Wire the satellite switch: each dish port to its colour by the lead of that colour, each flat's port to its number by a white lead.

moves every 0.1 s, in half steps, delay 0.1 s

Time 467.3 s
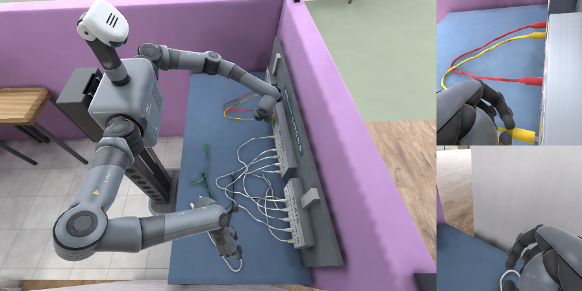C558 R508710276539591513513508401006t517531608i525562609m506544575r487540566e422610268 L559729438542590493555468423000t513463607i524448610m506457569r487459561e484653468

L520496493t505491496i499511493m500500498
L521498494t506490495i499512492r500500499
L523498494
L524498492t507490495i499515491m500500499r500500499
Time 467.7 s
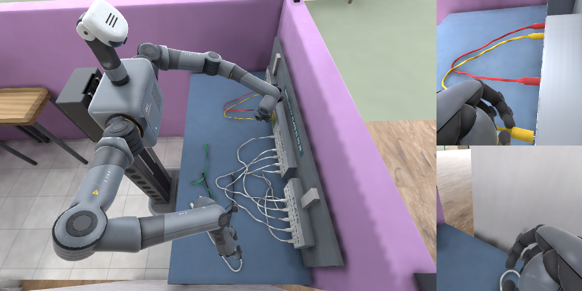C558 R508710276539591512513508401006t517531608i525562609m506544575r487540566e422610268 L560728438542591493555469423000t512461607i524447610m506456567r487458560e485653466

L523500494
L521500494i499516489m500499499r500499499
L522498492t507490494i499517488m500499499
L520500491
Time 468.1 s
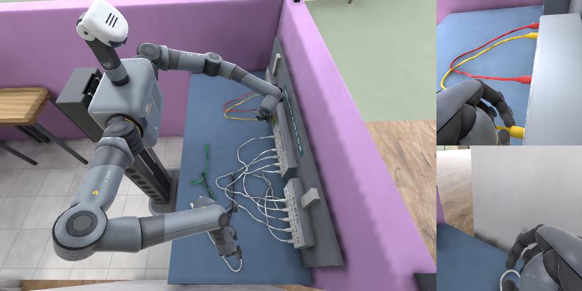C558 R508710276539591512513508401006t517531608i525562609m506544575r487540566e422610268 L561728438542591493555469423000t512460606i525446611m506456566r487458559e485653464

L511500494t507489494i498519487m500500499r500500499
R505506497 L501500496
L492500499
R502504500 L488500500
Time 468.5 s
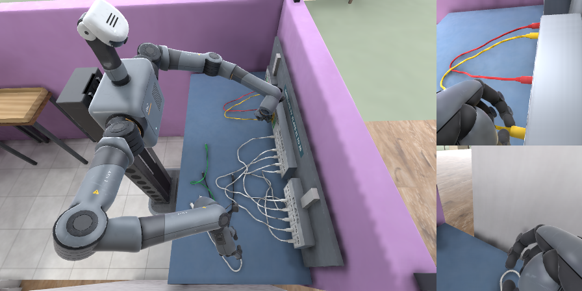C558 R508710276539591512513508401006t517531608i525562609m506544575r487540566e422610268 L561728438543590493555468423000t512459606i525446611m506455565r487458558e485653465

L488500498t507487493m500500499r500499499
hold
L492500497
L492500497
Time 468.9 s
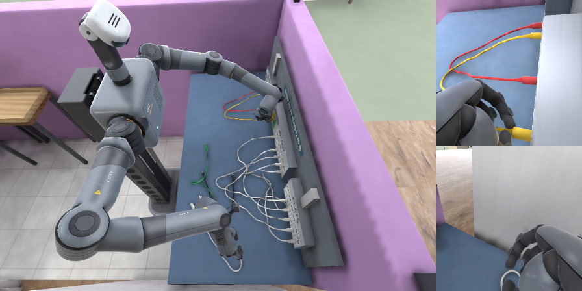C558 R509711276539591512513508401006t517531608i525562609m506544575r487540566e422610268 L560728438543590493555468423000t513461607i524448611m506455564r486457557e485653467

hold
L494500497t505491494i499511490m500500502r500501502
L496500497t504501498i500499495m500501507r500503506
L496498497t504507500i501491498m500501509r500501507
